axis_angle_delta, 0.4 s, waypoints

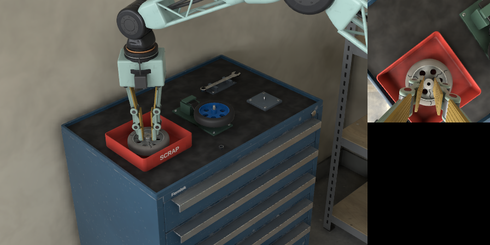R 964 359 55, 0 0 -100, -69 -72 0, 24. Camera -209 1211 1001, 65 -54 -54, -66 -75 -3

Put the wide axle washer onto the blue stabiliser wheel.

position: -0.6 -2.2 5.0; rotation: 0.78 -0.60 0.16 0.4; gripper: 1.8
